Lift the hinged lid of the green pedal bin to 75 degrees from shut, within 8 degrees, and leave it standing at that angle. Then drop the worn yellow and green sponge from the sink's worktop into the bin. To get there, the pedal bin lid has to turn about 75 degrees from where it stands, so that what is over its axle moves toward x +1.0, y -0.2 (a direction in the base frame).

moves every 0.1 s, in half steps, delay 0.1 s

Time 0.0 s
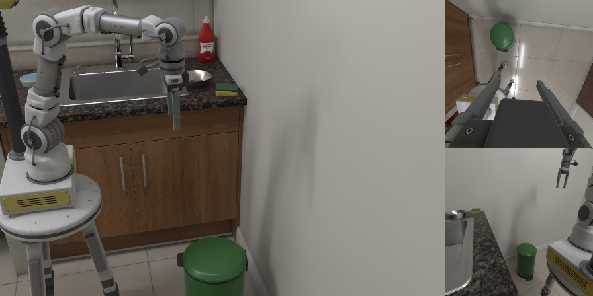C530 R466652553500600500525500403080e385594579

hold
R499512504
R496532511501500496500
R495560522502502494500
R492582531500504492500
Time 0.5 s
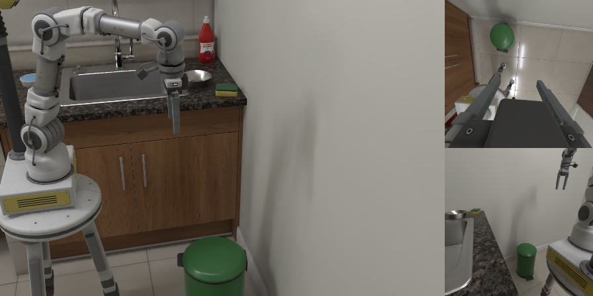C530 R466656555501600500524500403080e384594580

R491598537501504490500
R487606540502502488500
R489606541502502488500
R489608543501504490500
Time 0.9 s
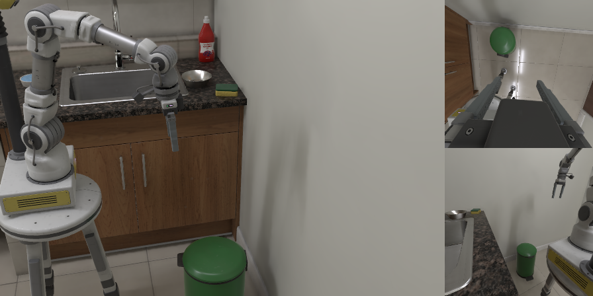C530 R464679563509600501522499402080e378592583

R489608541501504490500
R489610541504504489500
R490608539504504489500
R490608539502504488500
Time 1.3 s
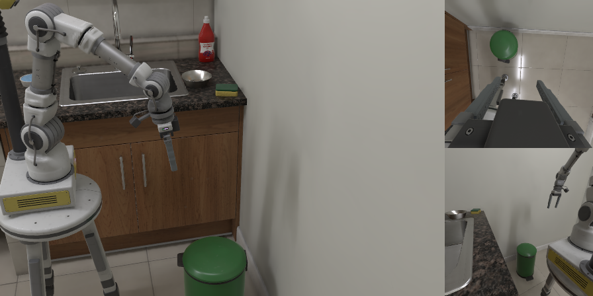C530 R462700571516599503519499402080e380593583

R492608539501502490500
R492608537501502490500
R491608537502504488500
R490608539502504488500
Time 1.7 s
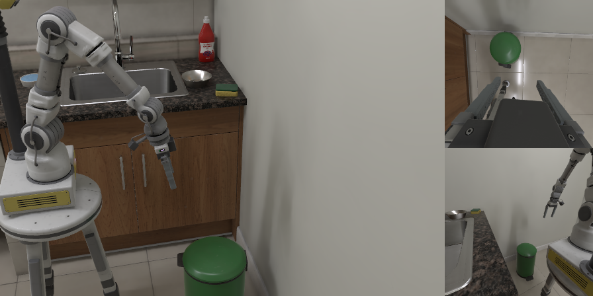C530 R460719578522597503517499402080e386594583

R490606539502504488500
R492608539502504488500
R490608539502504488500
R490606539502502488500
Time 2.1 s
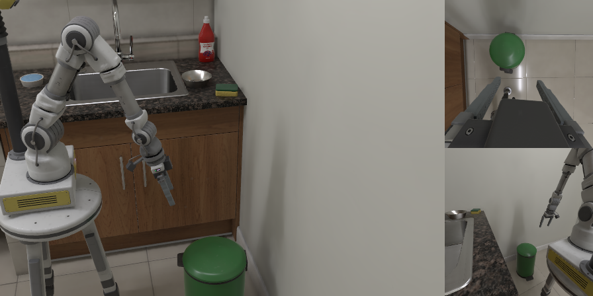C530 R458743586531595503514499401080e407603582

R488606538502504488500
R485608541502504488500
R485606541502504486500
R483606541502502486500
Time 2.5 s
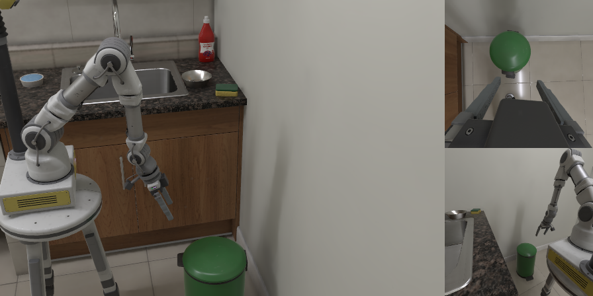C530 R456762593537593503512499401080e422616582

R482604543502502486500
R483606541502504486500
R484604539502504486500
R482606536503504484500
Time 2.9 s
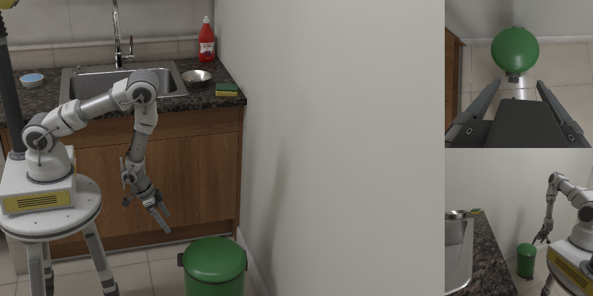C530 R452786602547588504509499400080e444648587

R486602531503504484500e541648523
R488596526502504486500e526636517
R492580518501502490500
R494558511500502492500
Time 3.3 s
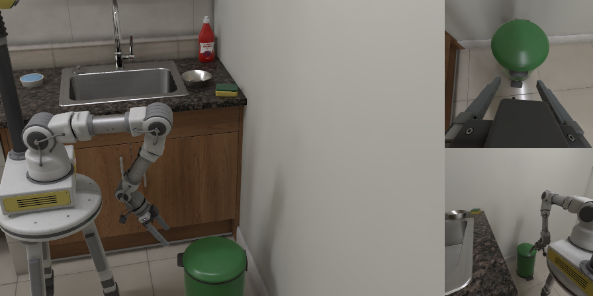C530 R449805608555584504507500400080e450675592

R499536504
R499522502501500496500
R502510501
hold
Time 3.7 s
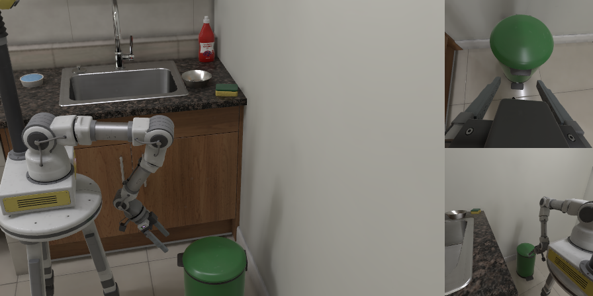C530 R449810608557582504507500400080e450683593

R500502500
hold
R500500500
R500504500500500500460
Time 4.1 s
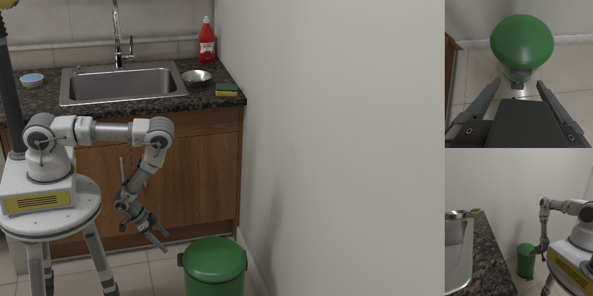C530 R449810608557582504507500400080e450683593

R501522498499500496460
R501546496500500492460
R502572494502500486460
R504590493501498484460
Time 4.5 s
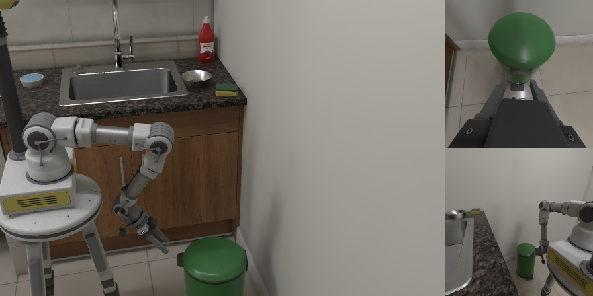C530 R449818608562579504507500400036e449693593

R506598494502498482464
R512592495502498482500
R526566496500500485500
R542534501500500492500
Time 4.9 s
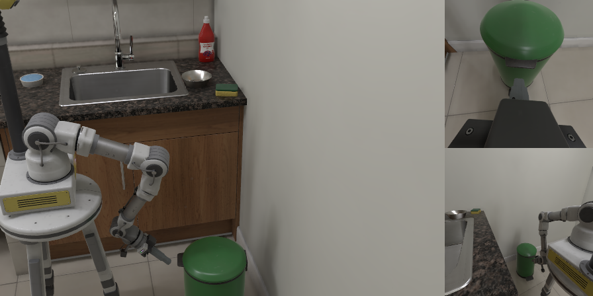C530 R452836607570571505508500400000e444714595

R544502501
R533482502
R519464500500500500500e513464492
R508452500e516456490
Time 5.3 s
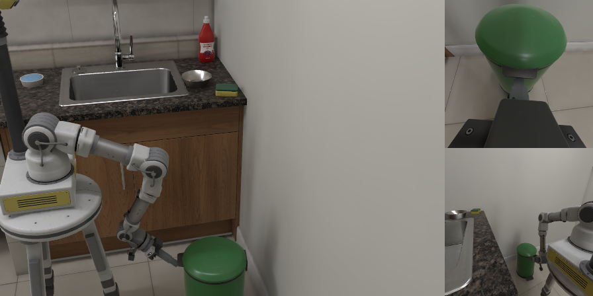C530 R459834607571570506508500400000e445710594

R506430500
R512412502499500504500
R520400502500500508500
R529400503499500510500
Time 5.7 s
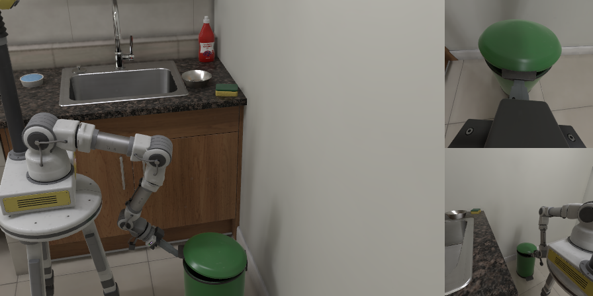C530 R460818607569572505508500400000e449694593

R535400503499500510500
R542402505498500512500
R551408505498500512500
R557412505500500513500
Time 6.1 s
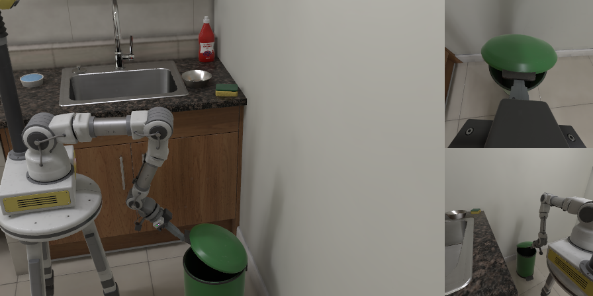C530 R468799608563578505508500400000e449668592

R563416505500500513500
R570420505498500512500
R576426505498500512500
R580432506500500515500
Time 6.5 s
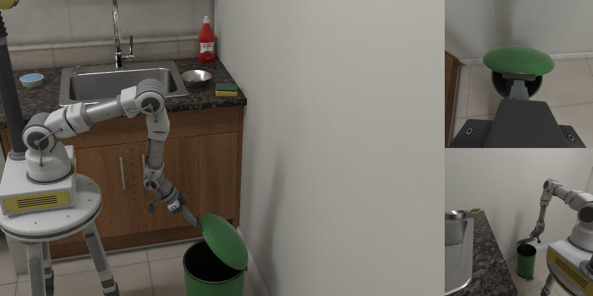C530 R479785609557582504508500400000e445651592

R586438506500500515500
R587446509498500512500
R586456508498500512500
R580466506498500512500
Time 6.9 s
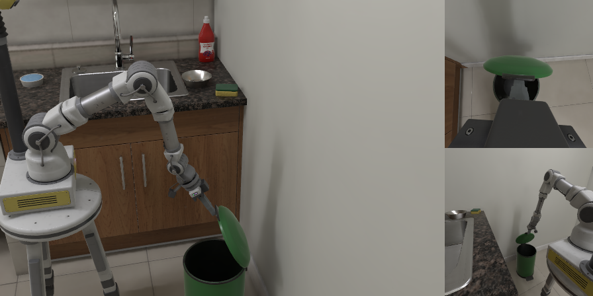C530 R498773610548588504508500400000e438637598

R568476505500500508500
R555482505500500506500
R543488503500500506500
R536490505
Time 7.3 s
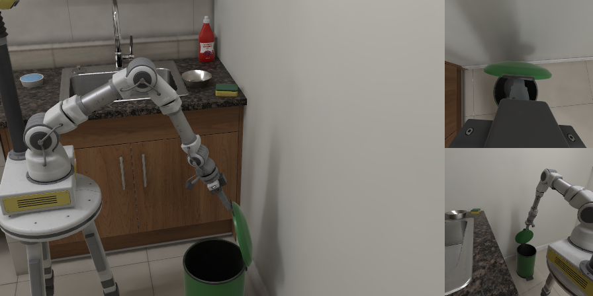C530 R509769611543590504508500400000e438638604

R522496503499500502500
hold
hold
R497498501
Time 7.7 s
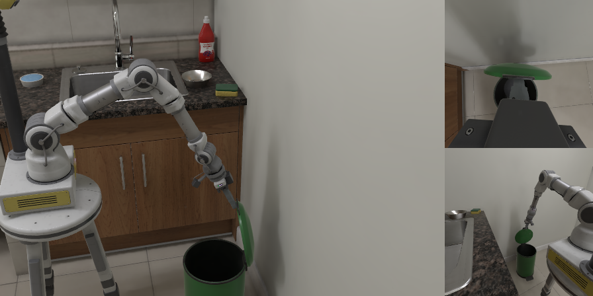C530 R512768611542591503508500400000e438639606

R490484512501500498500
R483466528504500495500
R477446554504500493500
R478434577505500491540
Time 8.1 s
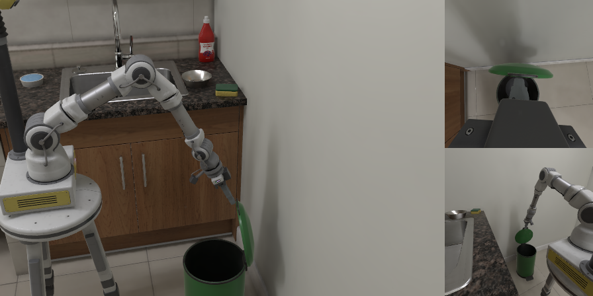C530 R510762616545589505508502400000e435634608

R479430594505500491540
R484430598505500491540
R487430601505500491540
R487432603505500491540
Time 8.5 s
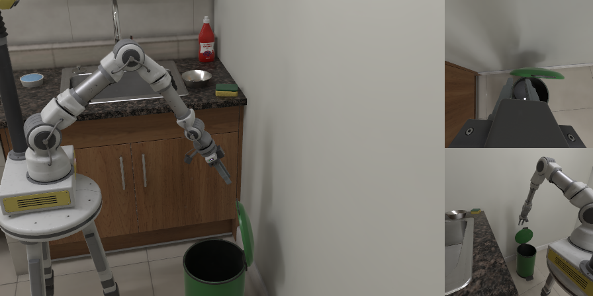C530 R506748635550586508508504400041e423625621

R487432603505500491539
R487430603505500491500
R487430601504500493500
R487430601504500493500
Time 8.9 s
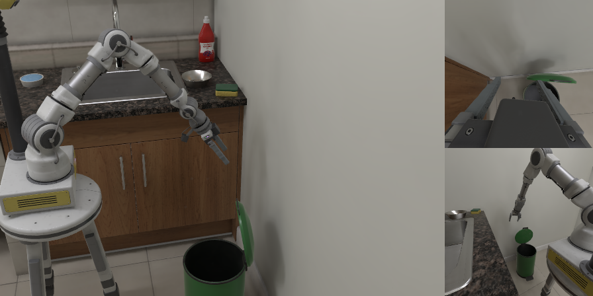C530 R503734656555583511508507401080e409622635

R485430600505500491500
R486430598505500491500
R483430600505500491500e423514564
R485430602505500491500e424520560
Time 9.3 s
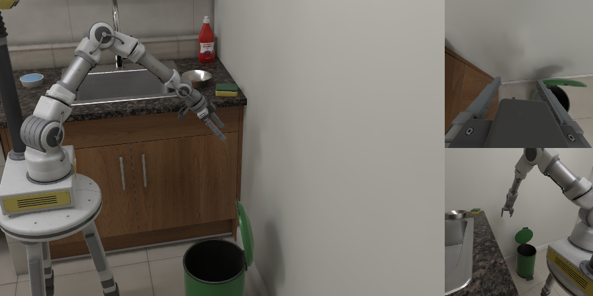C530 R500721675559579513509510401080e394622647

R482430603506500489500e431524554
R483436600503500490500e441526547
R482438605503500490500
R483440606503500490500
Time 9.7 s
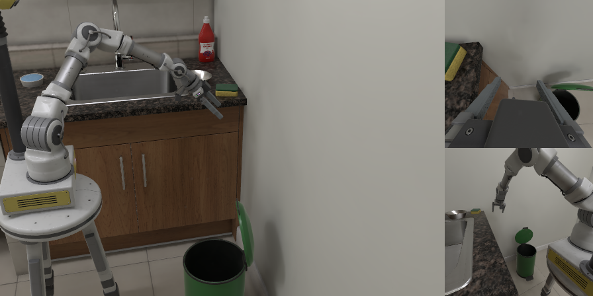C530 R497707696564575516510512401080e382628657

R485444608505500491500
R484448610505500491500
R484452610503500490500
R484454610502500492500
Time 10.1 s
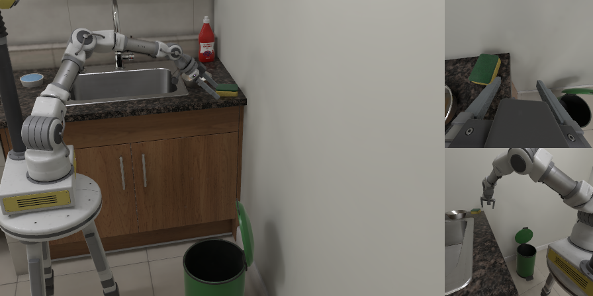C530 R494697717569571517510514402080e377637665

R483456608502498492500
R486460598504498493500
R488470578502498492500
R493480555
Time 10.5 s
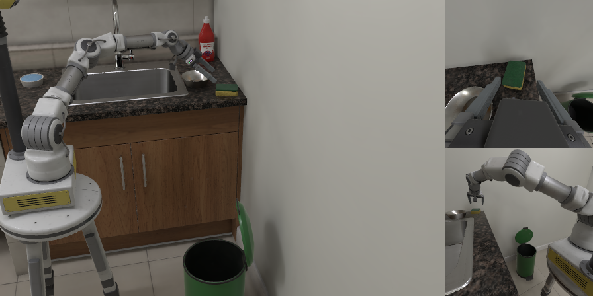C530 R491689735571568519511515402080e379644668

R496488534
R498492518503500499500
R498496508
hold
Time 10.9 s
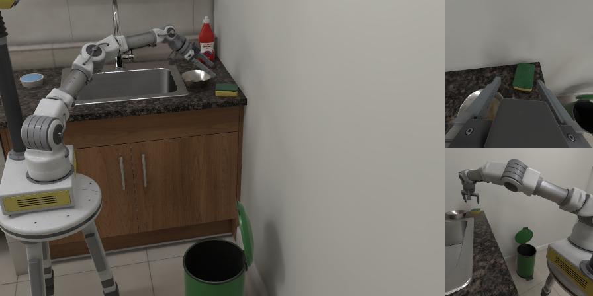C530 R490687741572566519511516402080e383649669

R500500500
hold
hold
R513520500
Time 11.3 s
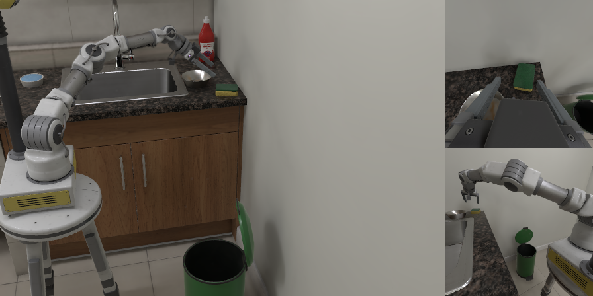C530 R490687741572566519512516402080e383649669

R525542500498500499500
R538564499
R540568500
R540568498
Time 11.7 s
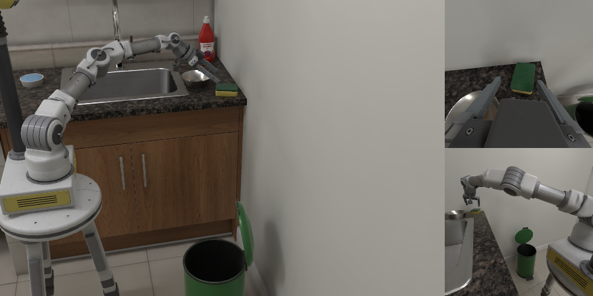C530 R496697741573566519512515402080e389656670

R534558498
R529548501
R525540500
R515526500
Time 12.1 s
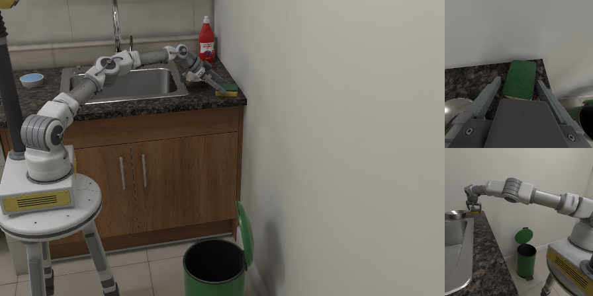C530 R502707741573566519512515402080e394662669

hold
hold
R500500500500500500460
R500500500500500500460
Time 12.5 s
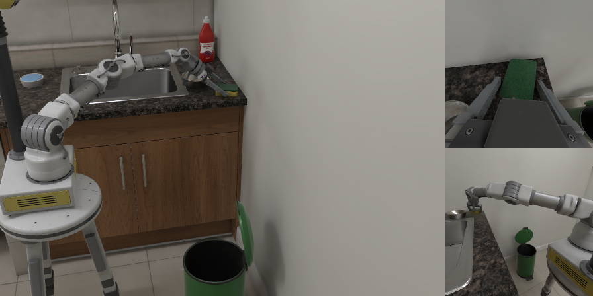C530 R503709741573566519512515402073e396664669

R500500500500500500460
hold
hold
R501502498500500500492
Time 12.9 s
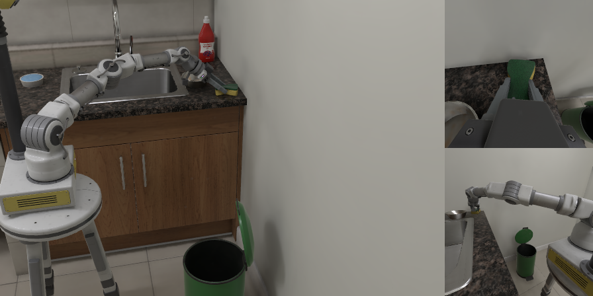C530 R503709741573566519512515402036e396664669

hold
R500504500
hold
hold
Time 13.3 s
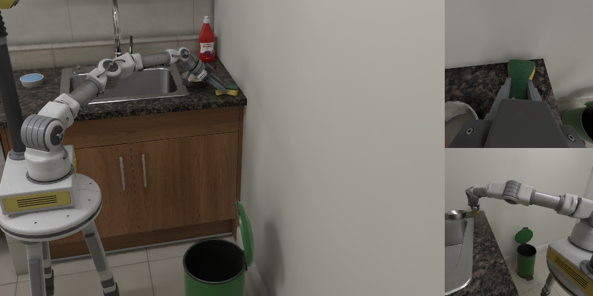C530 R503709741573566519512516402032e396664669

R501504498499500502509
hold
hold
R500502500500500500506
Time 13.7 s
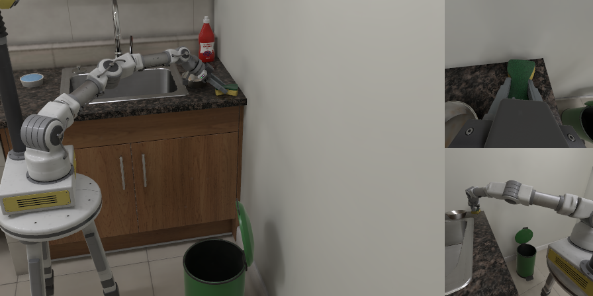C530 R503709741572566519512516402034e396664669

hold
hold
hold
R495486488497502501500
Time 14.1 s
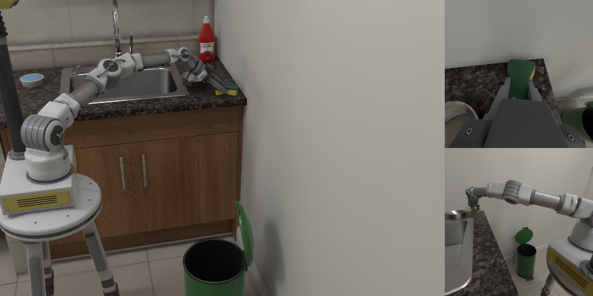C530 R503709741573566519512516402034e396664669

R490468472497502503500e474466504
R486452443494504505500e456436501
R488450417494504506500e447418494
R489464394493504508500e448410486
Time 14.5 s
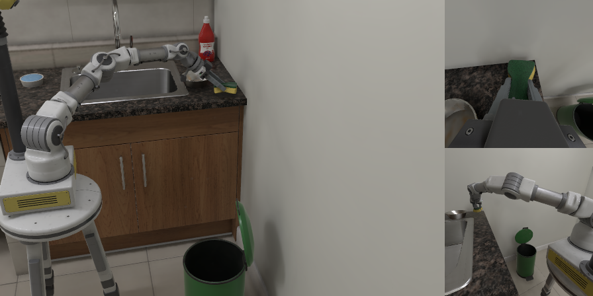C530 R501702734571568517510513401034e391657669

R490488384494504511500e457416478
R489510381494502511500e466424475
R489528383495502509500e477434472
R487544389495502509500
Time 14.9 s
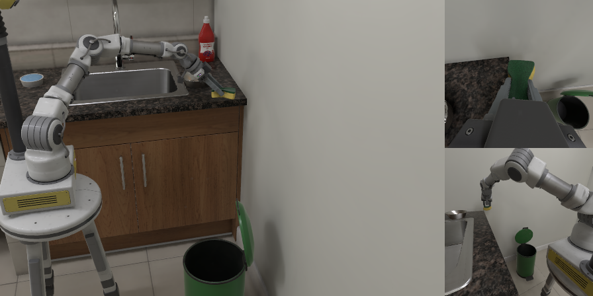C530 R499701708567573513508511401033e381637664

R487558393495502509500
R488568400495500509500
R487578408495500509500
R487586416497500510500
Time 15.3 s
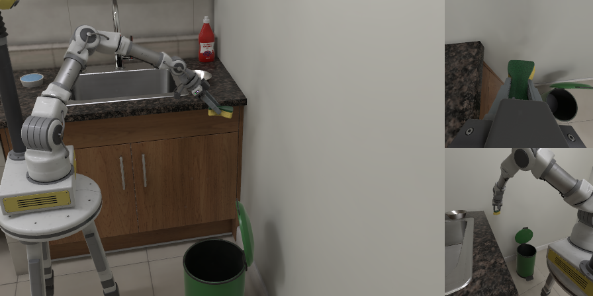C530 R497712691563577511507508401033e382630659

R487592422497500510500
R486594431497500510500
R485600434497500510500
R484602438497500510500
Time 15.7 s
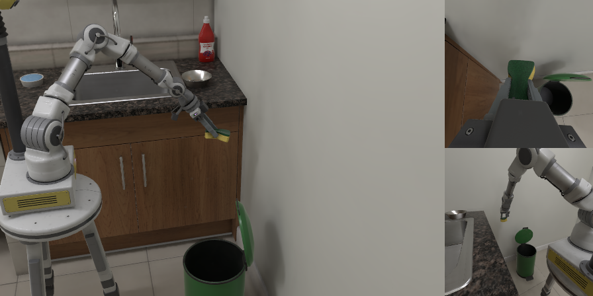C530 R494730676558581509507507400033e390627653

R485604441497500510500
R486606443497500510500
R488606446499498510500
R488606446499498510500
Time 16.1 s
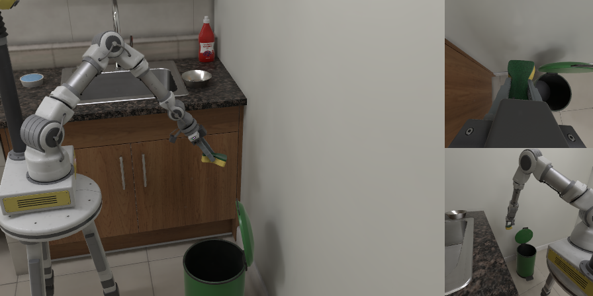C530 R491751664553584507506505400033e404630648

R490604446500498508500
R490606446498500508500
R493606443498500508500
R495606442497500510500
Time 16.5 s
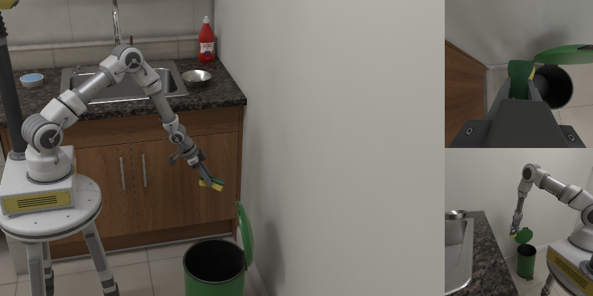C530 R489775652547588506507504400033e424642638

R498604439497498510500
R498602439498498508500
R500600435500500508500
R503598432500500508500
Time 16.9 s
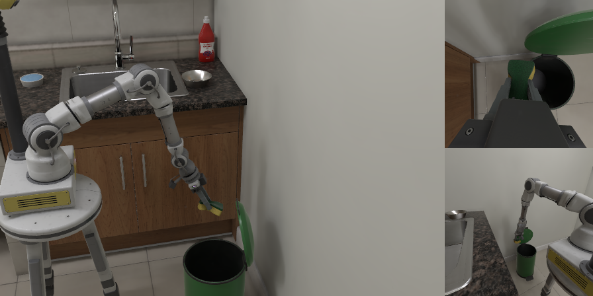C530 R488795640542591505507503400033e437656629

R506596428498500508500
R506596428498498508500
R506594427498500508500
R508594427498500508500
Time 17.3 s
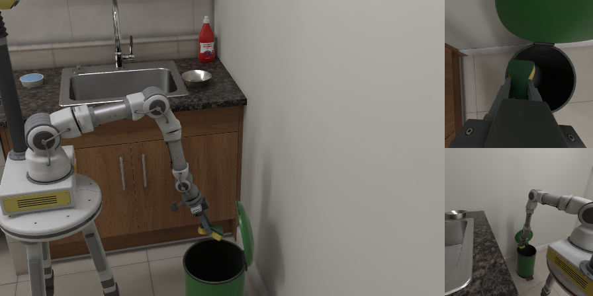C530 R490814626537593504507502400033e445673617

R510596430496500507500
R510594436498500508500
R507590444498500506500
R506574456499500504500
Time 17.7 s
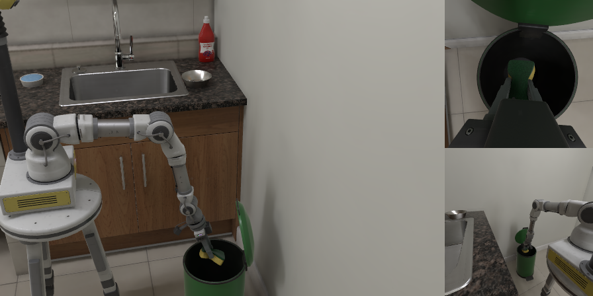C530 R491833613532595502507500400033e448691607

R503552471499498504500
R502526486
hold
hold
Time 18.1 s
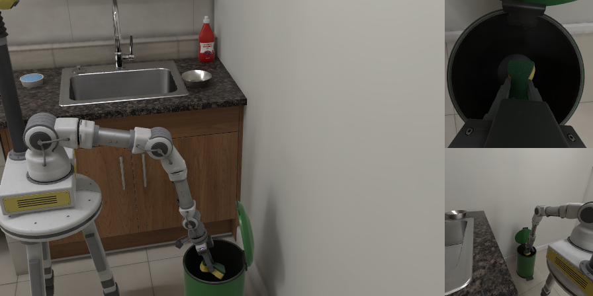C530 R492840609530595502508500400033e447698604

hold
hold
R500500500500500500540
R500500500500500500540
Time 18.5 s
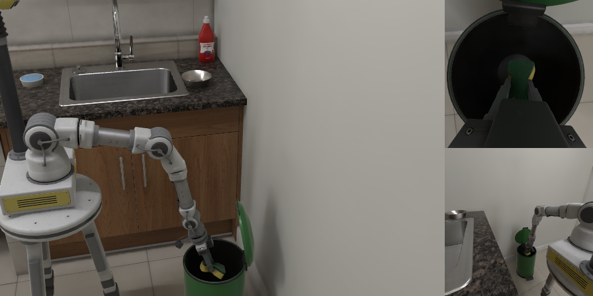C530 R492840609530595502508500400035e447698604

R500500500500500500540
R500500500500500500527
hold
hold
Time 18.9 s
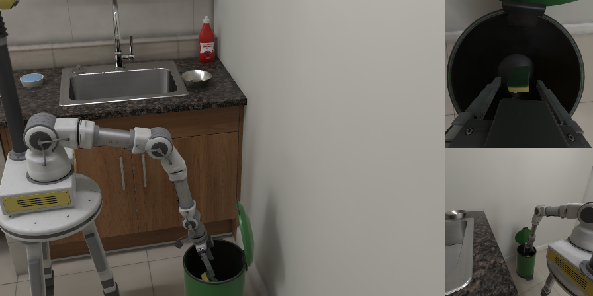C530 R492840609530595502508500400080e447698604

R499496502
R494478500
R485454500
R473426498
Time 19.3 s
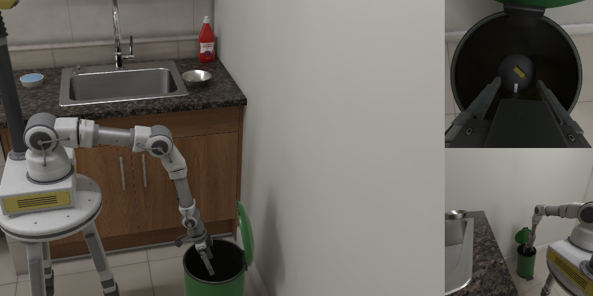C530 R490836609531595502508500400080e448693604

R465406497
R461392496
R459388498e494380492
R461390498e487386494
